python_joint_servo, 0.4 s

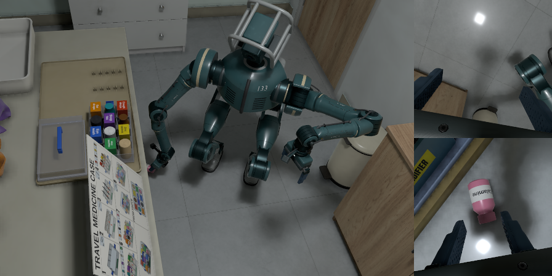R joints 27 34 -123 56 -146 40 4, 153 -420 75, -8 -43 -90, -99 17 0, 50. L joints 124 62 -106 116 110 -96 7, 381 268 715, 0 0 -100, -72 -69 0, 110. Torso joints 23. Base. Camera 1398 115 2008, -62 -13 -77, -30 95 9
right.servo_j([0.473, 0.602, -2.138, 0.974, -2.553, 0.706, 0.071])
right.gripper.move(0.050)
left.servo_j([2.162, 1.086, -1.844, 2.029, 1.923, -1.682, 0.119])
left.gripper.move(0.110)
torso.move(0.023)
base.move(0.000, 0.000, 0.000)

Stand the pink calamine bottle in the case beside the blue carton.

right.servo_j([0.484, 0.613, -2.146, 1.000, -2.558, 0.716, 0.079])
left.servo_j([2.171, 1.083, -1.844, 2.024, 1.931, -1.688, 0.118])
torso.move(0.012)
